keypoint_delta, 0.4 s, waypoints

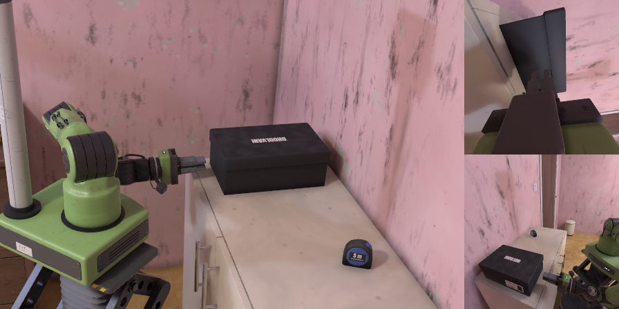R -39 960 1711, 97 -4 25, -4 -100 -1, 12. Camera 1799, 3 48 88, 100 -5 0

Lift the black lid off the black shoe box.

R538496512500501500500501500
